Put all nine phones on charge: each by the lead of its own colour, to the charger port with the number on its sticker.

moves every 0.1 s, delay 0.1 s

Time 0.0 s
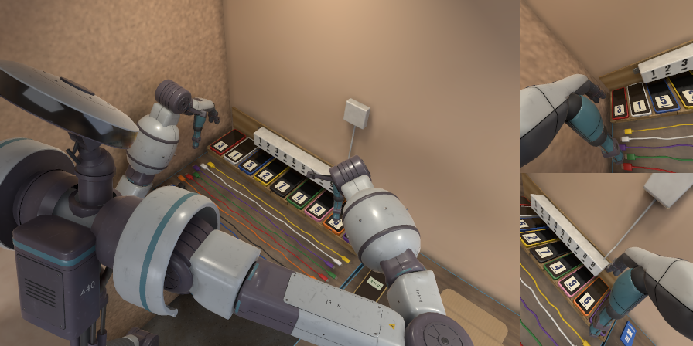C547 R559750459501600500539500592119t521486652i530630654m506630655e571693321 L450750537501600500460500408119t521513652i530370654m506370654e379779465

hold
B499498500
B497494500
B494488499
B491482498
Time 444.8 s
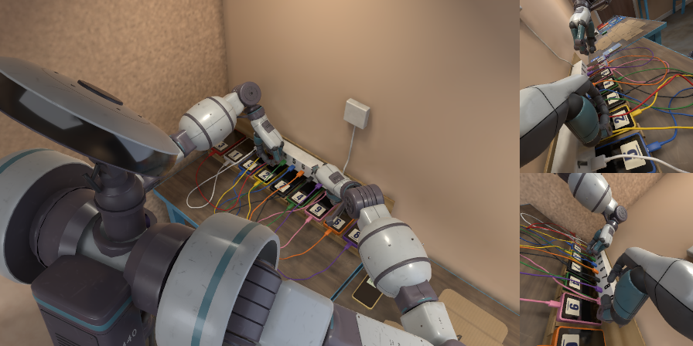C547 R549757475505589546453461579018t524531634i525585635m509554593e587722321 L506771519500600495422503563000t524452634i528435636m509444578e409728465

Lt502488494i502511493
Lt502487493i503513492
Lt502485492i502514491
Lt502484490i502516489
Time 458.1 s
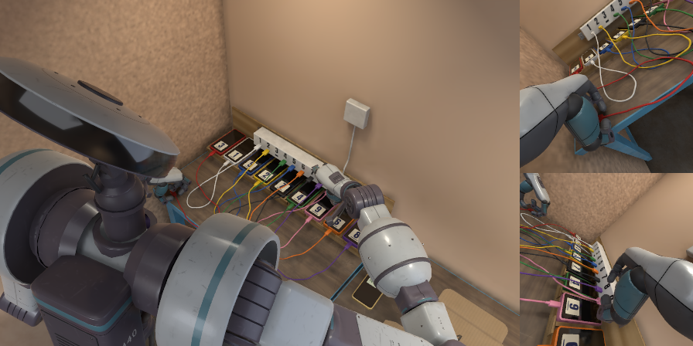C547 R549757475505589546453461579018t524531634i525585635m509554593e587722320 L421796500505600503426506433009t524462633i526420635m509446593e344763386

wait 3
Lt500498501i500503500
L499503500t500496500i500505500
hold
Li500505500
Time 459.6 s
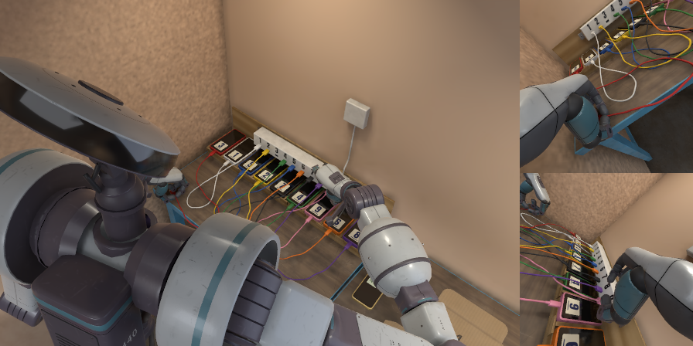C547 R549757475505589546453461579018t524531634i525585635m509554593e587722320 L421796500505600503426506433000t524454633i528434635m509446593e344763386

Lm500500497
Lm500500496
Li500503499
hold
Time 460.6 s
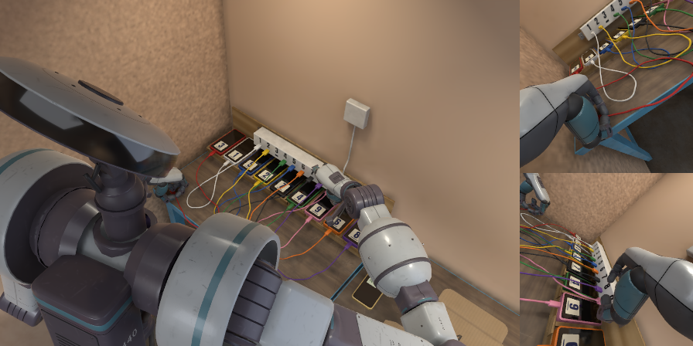C547 R549757475505588546453461579018t524531634i525585635m509554593e587722320 L421796500505600503426506433000t524454633i528435635m509446589e344763386

L499489499
L498478498m500500499e498498503
L497469496t501497499m500500498e496497505
L496462495m500500498e493496508
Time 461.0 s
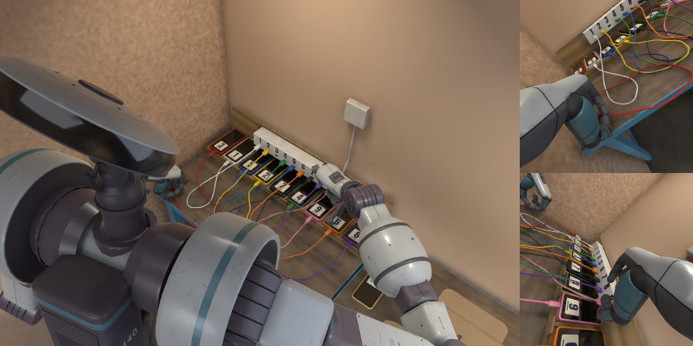C547 R549757475505588546453461579018t524531634i525585635m509554593e587722320 L421789499505600504426506433000t524454633i528435635m509446588e344762386

L495463495m500500498e492495509
L496469496e494495509
L497480497i501503498e496497506
hold
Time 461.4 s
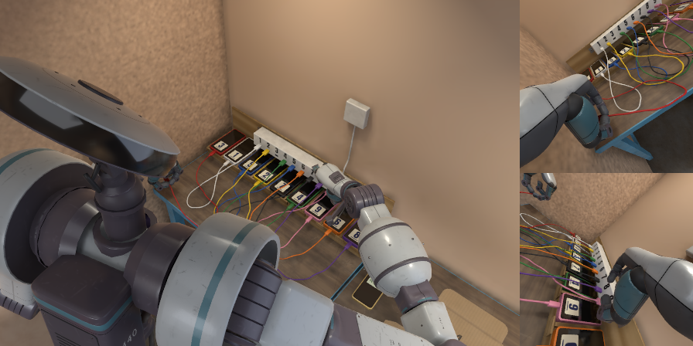C547 R549757475505588546453461579018t524531634i525585635m509554593e587722320 L419775497505600504426506433000t524454633i528435635m509445586e341760389

L500499500
hold
L500500500
Lm500500499
hold
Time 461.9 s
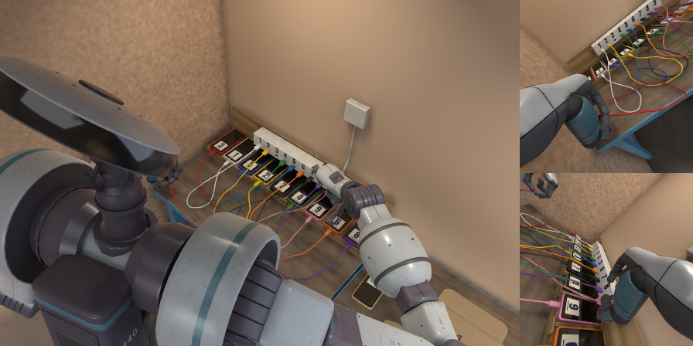C547 R549757475505588546453461579018t524531634i525585635m509554593e587722321 L419774497505600503426506433000t524454633i528435635m509445586e340760390

hold
L501488497500501500500
L505476494500503499500
L522477495501507497500
L541488496501510495500e516504517
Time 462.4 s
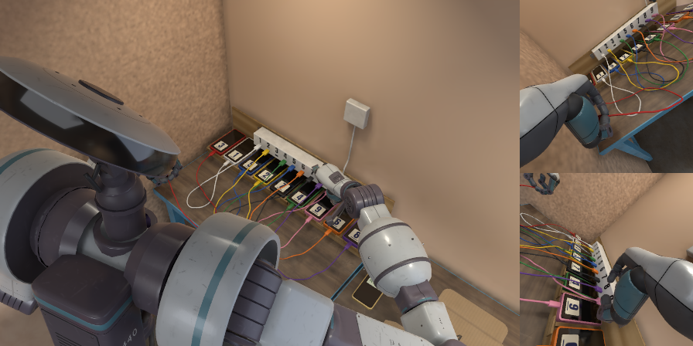C547 R549757475505588546453461579018t524531634i525585635m509554593e587722321 L420768496506600504424507436000t524454633i528435635m509446585e339759392

L552494498502512494500e524507518
L554495499502513494500e525506519
L553496499502513493500e525505520
L552495499502513493500m500500501e526504520
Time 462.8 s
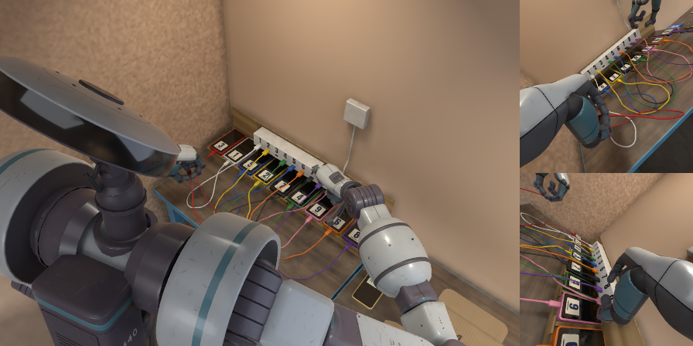C547 R549757475505589546453461579018t524531634i525585635m509554593e587722321 L443764495515599505414515451000t524454633i528435635m509446585e348761400

L550496500502515494500e526503523
L548495503503517495500e525499527
L542499506504517497500m500500501e521496529
L535499508504518498500e518494531
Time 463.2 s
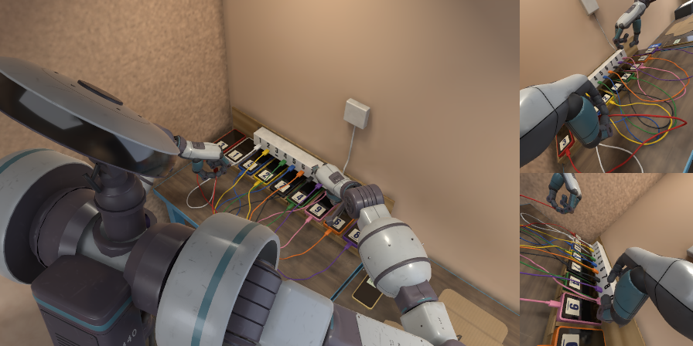C547 R549757475505589546453462579018t524531634i525585635m509554593e587722321 L464763495523597504407523472000t524454633i528435635m509446586e358762410

L529500508504518500500m500500501e516492531
L525499509505518500500m500500501e516490531
L523499510505518501500e516488530
L521501510505518502500e517488530
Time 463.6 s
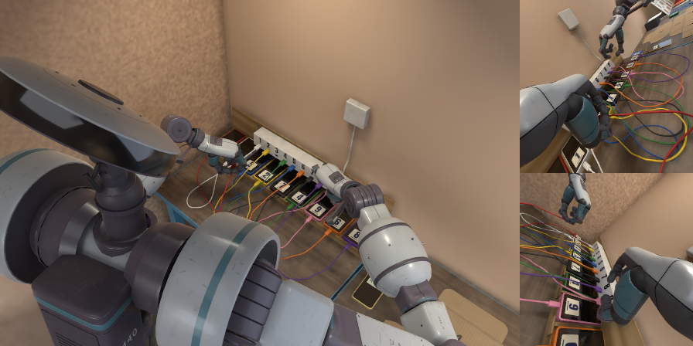C547 R549757475506588546453461579018t524531634i525585635m509554593e587722321 L476762499524597505403524499000t524454633i528435635m509446587e366759424

L520500510505518502500
L519500510505518502500
L519500510505517502500
L518500511505517502500
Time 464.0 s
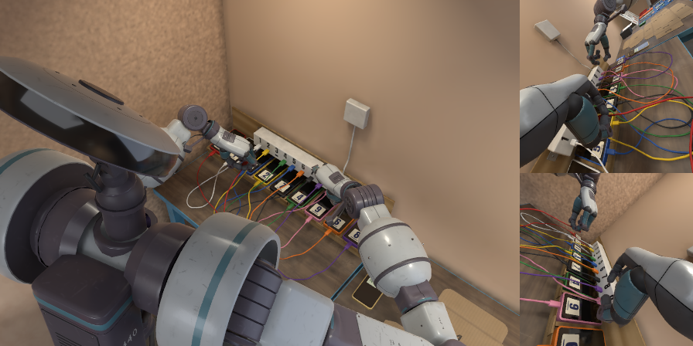C547 R549757475505589546453461579018t524531634i525585635m509554593e587722321 L485762503522597507406520527000t524454633i528435635m509446588e373753437

L518501511505518503500
L519501512505518503500
L522505513503517504500
L523508515501516505500
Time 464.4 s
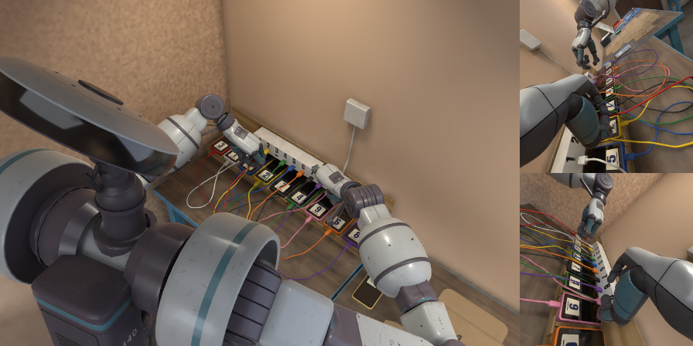C547 R549757475506589546453462579018t524531634i525585635m509554593e587722320 L493763508520598508416513552000t524454633i528435635m509446588e382746448

L523514518498512507500
L522519519495506507500
L517517516495502506500
L511509512
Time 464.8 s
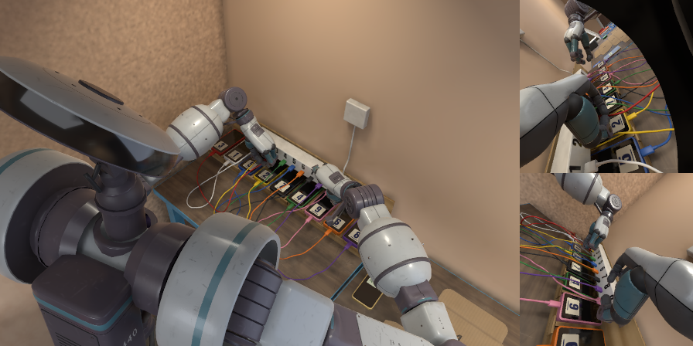C547 R549757475505589546453462579018t524531634i525585635m509554593e587722321 L502770515512599501423509564000t524454633i528435635m509446588e398737458

L505503506
hold
hold
hold
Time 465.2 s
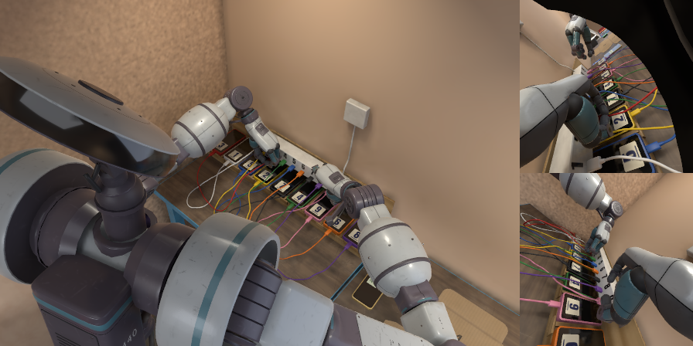C547 R549757475505589546453461579018t524531634i525585635m509554593e587722321 L504772517510599500423508564000t524454633i528435635m509446588e403734461

hold
hold
hold
L501499501498499502500m500500499
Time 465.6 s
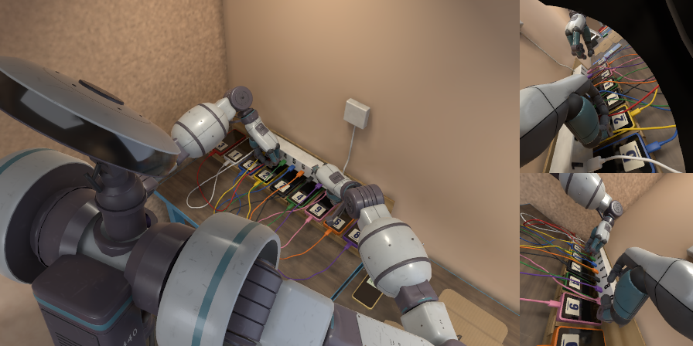C547 R549757475505589546453461579018t524531634i525585635m509554593e587722320 L504772517510599501423508564000t524454633i528435635m509446588e403734461

L503498502496499503500
L504497503495499503500m500500498
L503498502495499503500
hold
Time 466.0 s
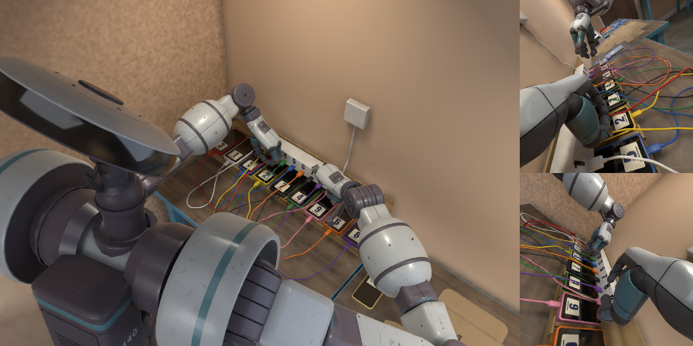C547 R549757475505589546453461579018t524531634i525585635m509554593e587722320 L505771518507600495422508562000t524454633i528435635m509446586e406732462

hold
hold
L501500501
hold
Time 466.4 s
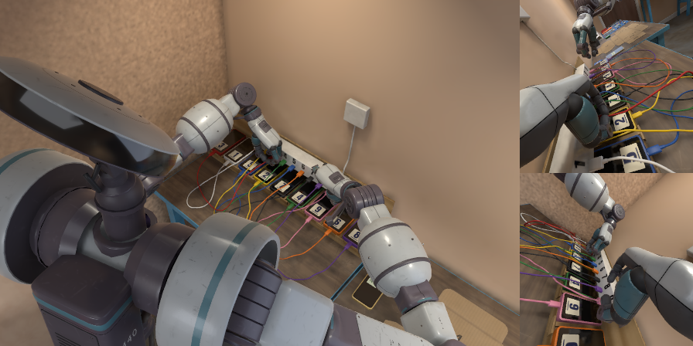C547 R549757475505589546453461579018t524531634i525585635m509554593e587722320 L505771518506600494422508562000t524454633i528435635m509446586e407731463

L502500501
L501500501
hold
L500499501
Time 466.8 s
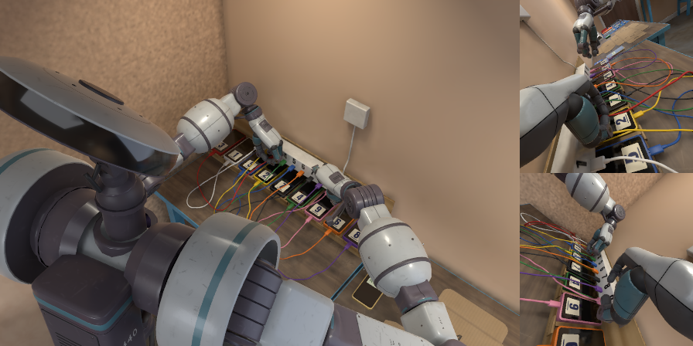C547 R549757475505589546453461579018t524531634i525585635m509554593e587722320 L506771518506600494422508562000t524454633i528435635m509446586e408730463

hold
L501500500
L501501500
L501502501
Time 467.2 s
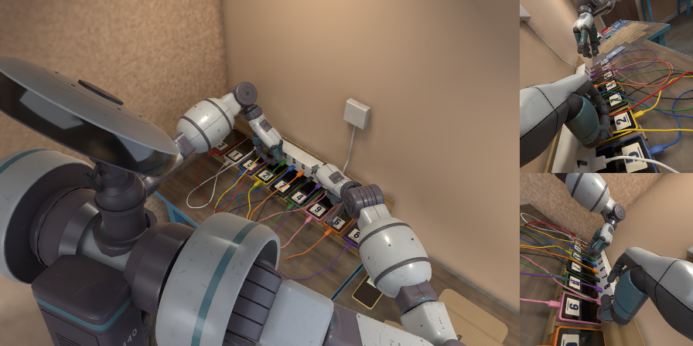C547 R549757475505589546453461579018t524531634i525585635m509554593e587722320 L506770518506600494422508562000t524454633i528435635m509446586e408730463

L501501502
hold
L502499502
Lm500500501
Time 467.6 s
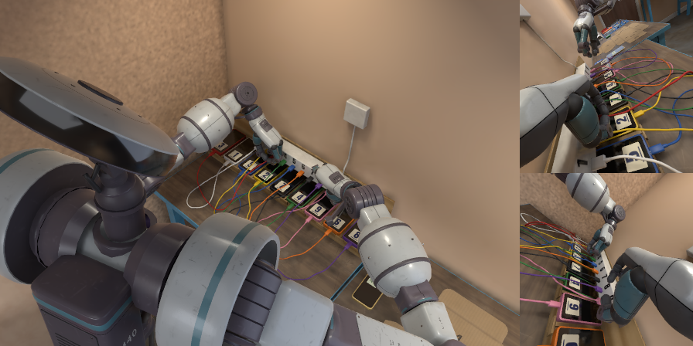C547 R549757475505588546453461579018t524531634i525585635m509554593e587722320 L506771519506600494422508562000t525454633i528435635m509446586e409730463

hold
L502500501
Lm500500501
hold
Lm500500501
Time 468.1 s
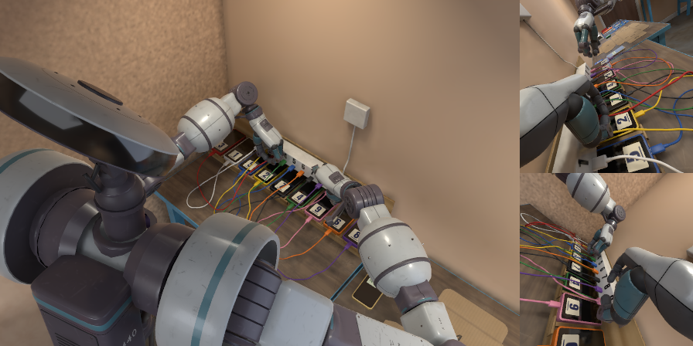C547 R549757475505588546453461579018t524531634i525585635m509554593e587722320 L506771519506600494422508562000t525454633i528435635m509446587e409730464

hold
L502500501500500501500
L503500502501503501500
L504500502502507501500
L506500501502508502500
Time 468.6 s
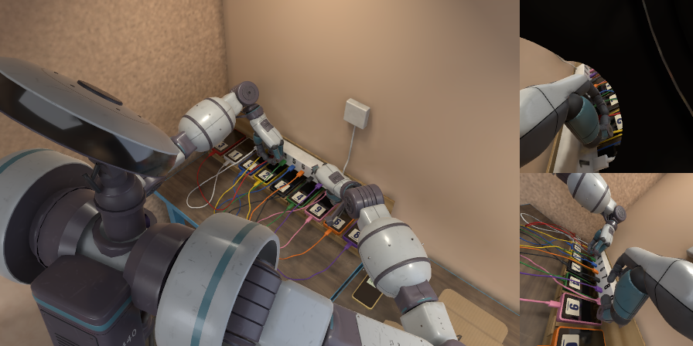C547 R549757475505588546453461579018t524531634i525585635m509554593e587722321 L507771519505600495424507564000t525454633i528435635m509446587e410729464

L507500501502507502500e508489507
L505500501502504501500e504491506
Le502495503
hold
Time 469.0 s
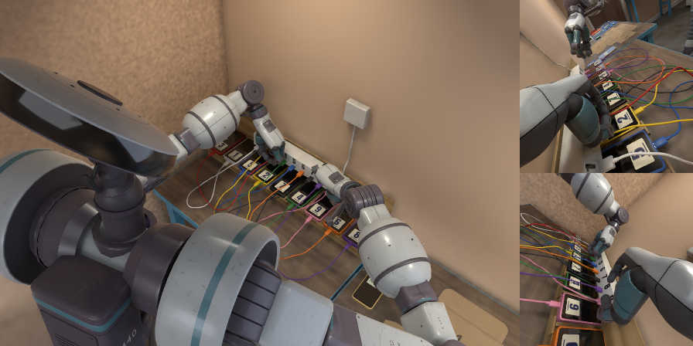C547 R549757475505588546453461579018t524531634i525585635m509554593e587722321 L507771519502600497429503570000t526454633i528435635m509446587e412726466

hold
hold
hold
L506499503500501500500t498496498m500500501
L508499505500502500500
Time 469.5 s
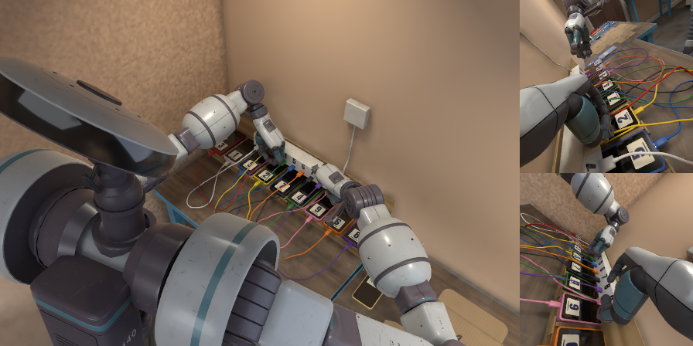C547 R549757475505588546453461579018t524531634i525585635m509554593e587722320 L507771519502600497429504570000t526454633i528435635m509446587e412726466

L510499507501502500500
L510500507501502501500e509488507
L509500507e507489507
Li500504498
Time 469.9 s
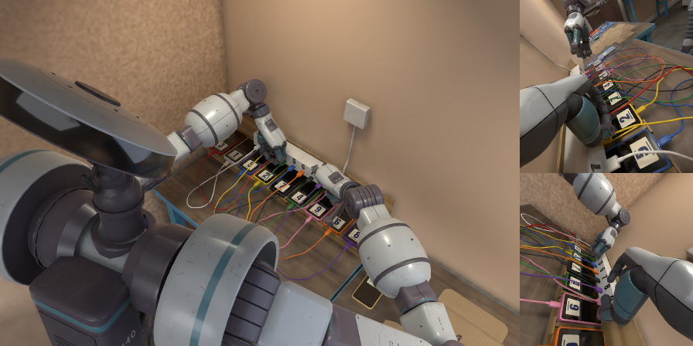C547 R549757475505588546453461579018t524531634i525585635m509554593e587722321 L509770520502600498431503572000t528454633i528434635m509446588e414723467

L507500507i500506497
Lt497496498
hold
Lt497494498i501507497m500500499
R500502500 L507500507
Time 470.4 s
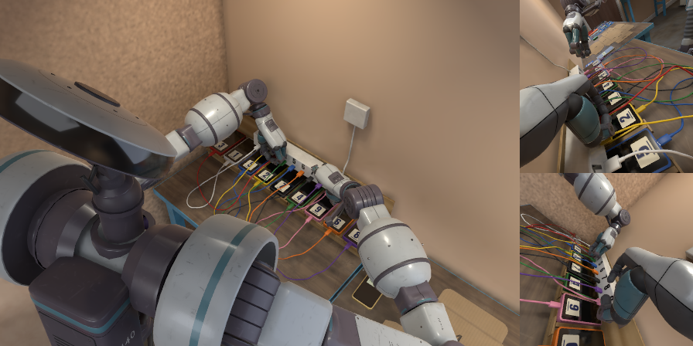C547 R549756475506588547453461579018t524531634i525585635m509554593e587722320 L509770520502600499431502573000t528453633i527433636m509446588e414723468

R493501490 L504500504t497497498i501503497m500500501
R484500478498501500500 L500500500t497503500i500496499m500500503
R475500469493504499500 L500500499t496506500i499491499
R468499463488507498500 L500498499t497507501i499491500m500500503
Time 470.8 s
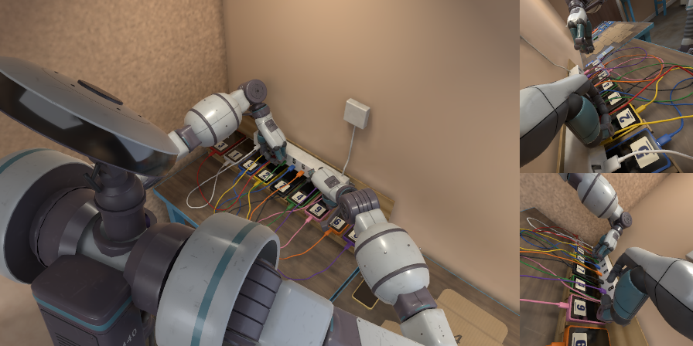C547 R544756468506589544454463581018t524531634i525585635m509554593e587722316 L509770520502600499431502572000t527454632i528431635m509446589e412724468

R468499463486510497500 L498488497499499499500t497506501m500499503
R470501465486513498500 L495478495499498498500t497504501m500500503
R475504468489516500500 L490481489499493494500t499501500
R479507469493518501500 L485492482499489491500t500499500
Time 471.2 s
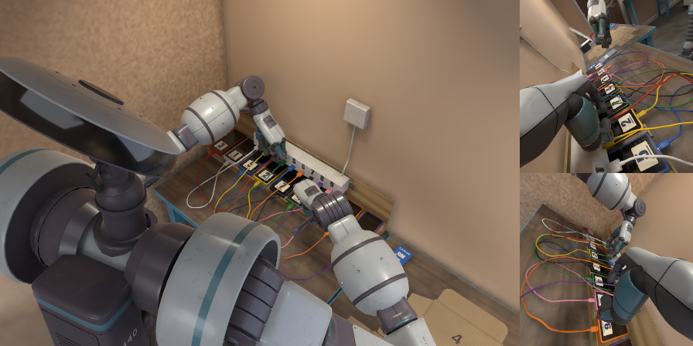C547 R531757452514596526467480592018t524531634i525585635m509554593e582728313 L508764518504600498429504571006t523461634i527424635m509446593e410724468

R483509471496519502500 L482499478498486488500
R486508473499520502500 L483498478498486487500t501499500
R488510475501520503500 L483500479498486487500
R490511477501520503500 L484502479498486487500
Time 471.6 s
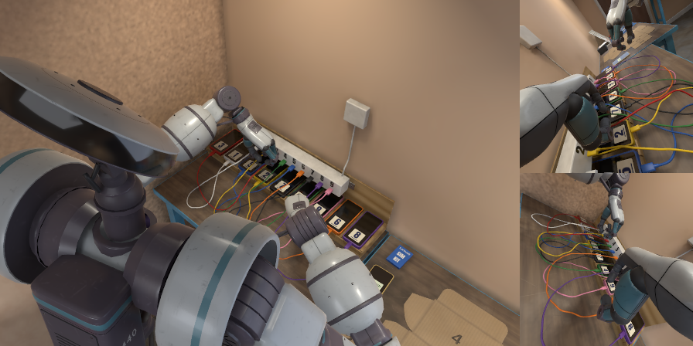C547 R525760440516597519495482598018t524532634i525585635m509554593e571739306 L501763509521598498419519555005t524460633i527423635m509446593e393738458

R491511478502520502500 L483502479498485488500
R492511478502520502500 L482502479497485488500
R492510478503519502500 L481502480497484489500
R493510479503519502500 L480503480496484490500
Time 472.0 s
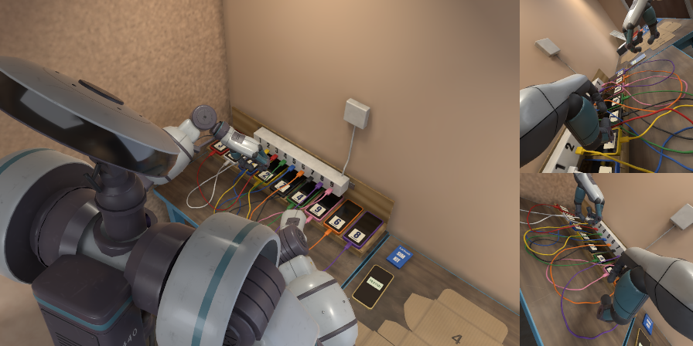C547 R521764431516597518523479595018t524532634i525585635m509554593e555749296 L495763501538593502413535535005t524460633i527423635m509446593e377751441

R495509479504519502500e457515478 L478504482496484491500
R497509480504519501500e458513478 L477504483495483492500
R500507485505516500500e465509482 L476504484494483493500
R500504493503509499500e480505491 L477504486494484494500
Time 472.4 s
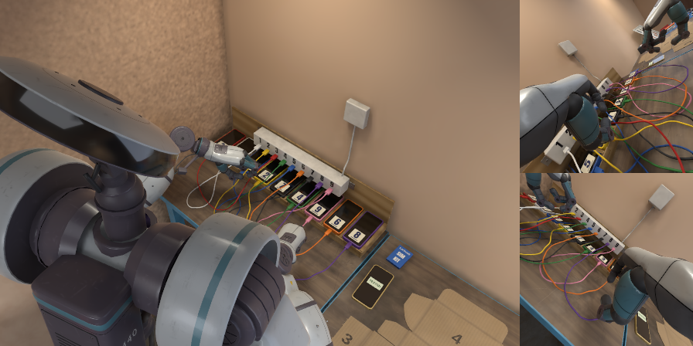C547 R519768422517597520548474584018t524532634i525585635m509554593e538755286 L485764494548588506412547511005t524460633i527423635m509446593e365760421

L485503492496490497500
R501500501
hold
hold
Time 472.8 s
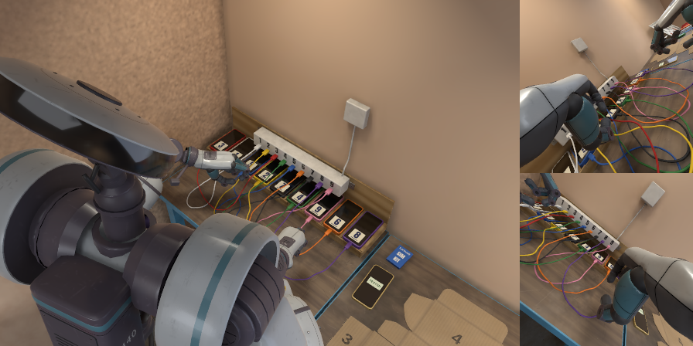C547 R519768421519596521552472581018t524532634i525585635m509554593e533756283 L480765491550586508414551498005t524460633i527423635m509446593e359763409

R502500497502504499500 L489502496496493499500
R502500495503505499500 L479503492493487498500
R500500496 L482503493495490498500
hold
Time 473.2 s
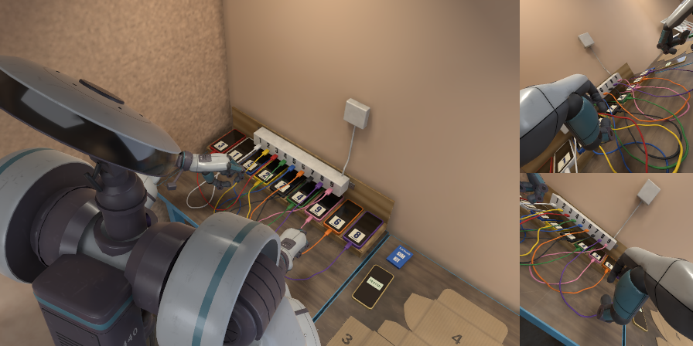C547 R520768420520595522555470578018t524532634i525585635m509554593e531756282 L475766489551586508416551485004t524460633i527423635m509446593e357764403

hold
hold
hold
hold
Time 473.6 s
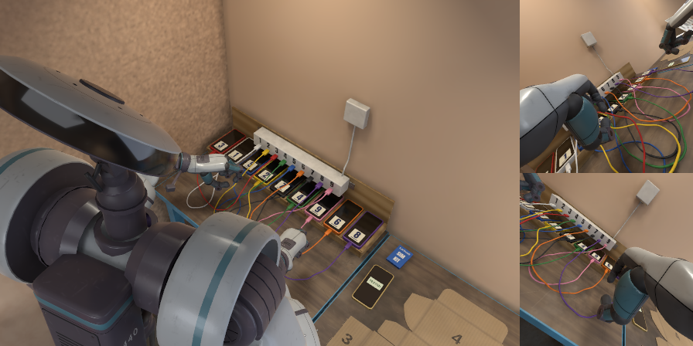C547 R520768421520595522555470578018t524532634i525585635m509554593e530756281 L475766489551586508416552484004t524460633i527423635m509446593e356764401

L499499498
R499500500
hold
L500500500
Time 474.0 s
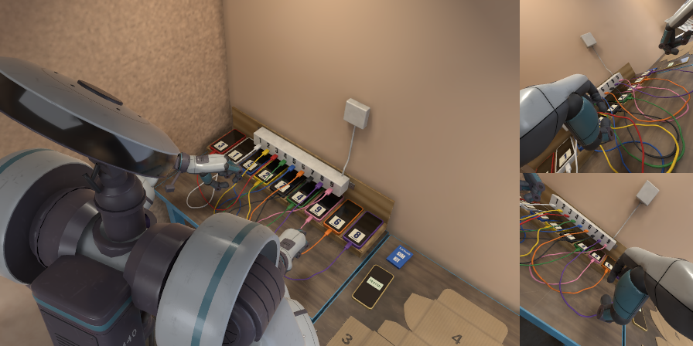C547 R520768420520595523555470578018t524532634i525585635m509554593e530756281 L474766489551586508416552484004t524460633i527423635m509446593e356764400

hold
hold
R502500501t500497500i500504500 L490498500499496501500t500504500i499496500
R503499502t500493500i499507500 L480497500499491503500t500507500i499493500
Rt499490504i498509504 L472495500499487504500t500510501i499490500
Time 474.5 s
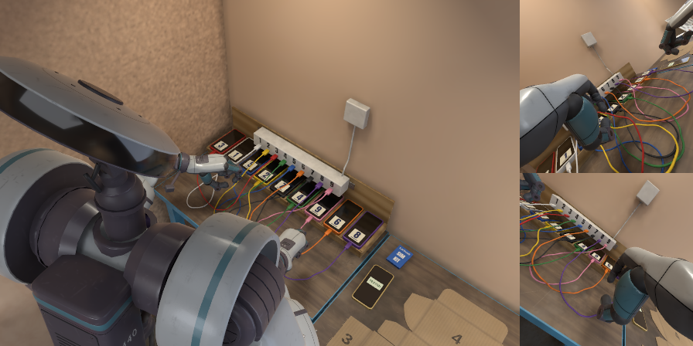C547 R520768421520595522555470578019t524531634i525585635m509554593e530756282 L473765489550586509416551482006t524461633i527422635m509446593e355764400

Rt496489510i498507508 L467493500498485504500t500511501i499490500e489502473
Rt496490514i497510514 L464493500498484504500t499511502i498490502e492502471
Rt499493514i498506513 L464494500498483504500t497511508i497490508e494502471
L464493501498483505500t496511513i497493511e496502472
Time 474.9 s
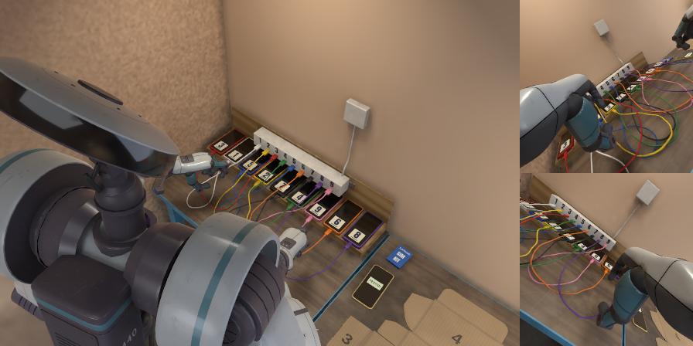C547 R521768421520595522555470578038t521518644i522598645m509554593e531756282 L459763489543589516419546463025t524474635i525410636m509446593e350764389

Ri500502503 L464494501498483505500t499509514i498491514e500503474
L465493501498483505500t500506510i499494510e503503476
Rt500499500 L466495500498484505500e504503478
Rt500498500 L472494501499487504500
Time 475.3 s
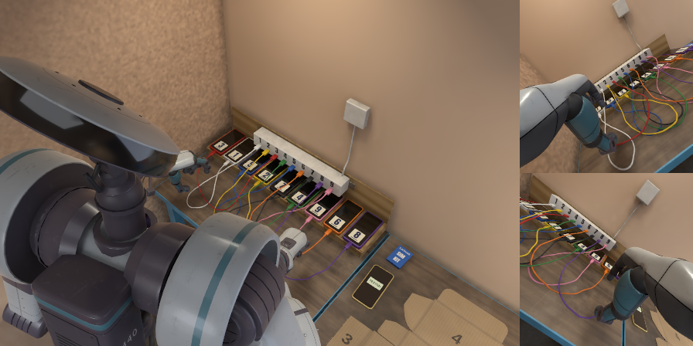C547 R521768421520595522555470578044t522515653i521603653m509554593e531756282 L443761489532592522428539442044t521486651i521397652m509446593e349765378

Rt500498500 L478497500499490504500
L488498501499494502500t500501500
hold
hold
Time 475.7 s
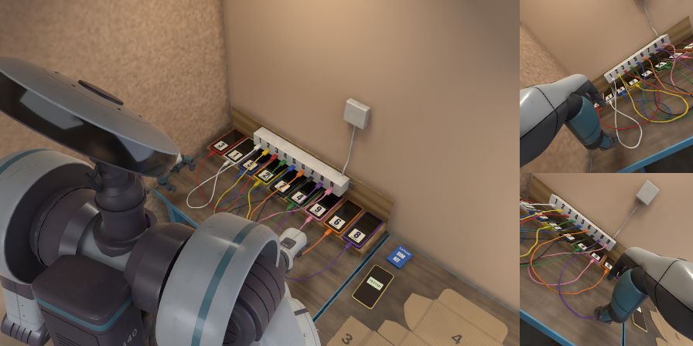C547 R521768421520595523555470578046t522513653i521603653m509554593e531756282 L433759490525594525436535432045t521487653i522397653m509446593e350766373

L501500500500500501500
L500500500
hold
hold
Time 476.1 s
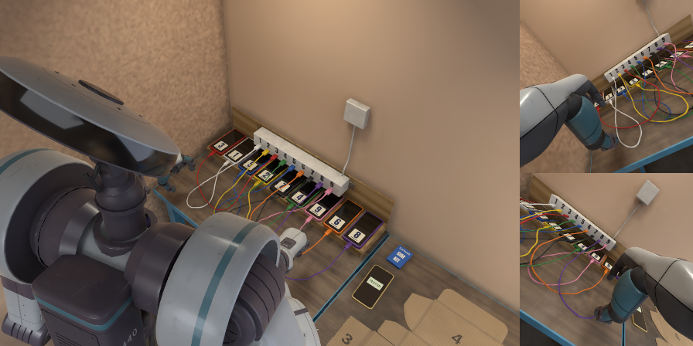C547 R521768421520595522555470578046t522513653i521603653m509554593e531756282 L433759490524594525436534431046t521488653i522397653m509446593e350766373

hold
R501500501 L501500501
R501501501
L501500501
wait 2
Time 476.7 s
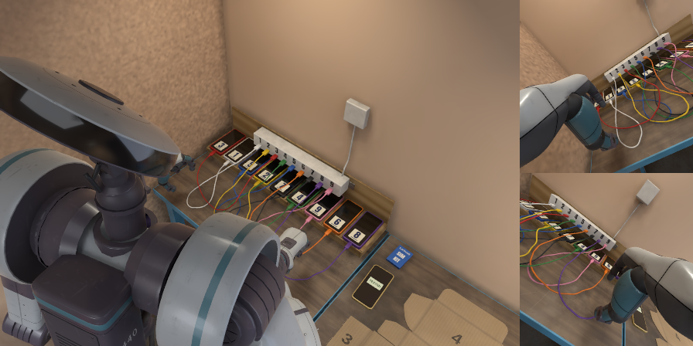C547 R521768421520595522555470578046t522513653i521603653m509554593e531756282 L433759490524594525436534431046t521488653i522397653m509446593e351766373

hold
L511501503499504502500t500498496i500503494
L524502507498509505500t501494490i501506488
L535502511496513507500t502491483i502508484
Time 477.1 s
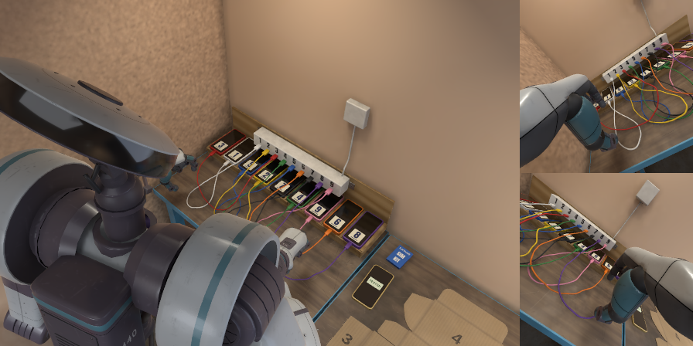C547 R521768421521595523555470578046t522513653i521603653m509554593e531756282 L436759491523595523432532434042t522486650i522400650m509446593e351766375

L540503513495515508500t503490485i503508488e513496560
L543502513495516509500t501491491i502509494e519494562
L544502512495516509500t500490496i501510498e522492561
L542501512496517508500t500491499i501510500e524489558
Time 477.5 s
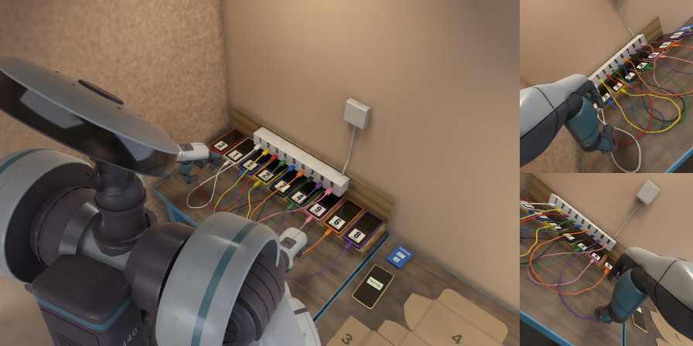C547 R521768421521595522555470578046t522513653i521603653m509554593e531756282 L453761496515598513416519449024t524473634i525412635m509446593e356765399

L539502513496517507500t500494500e525488553
L535500514497518505500t500496500i500505500e525486548
L531500515497518504500t500494500i500504500e524485543
L527499515498519503500t501502499i501503499m500500499e523484539
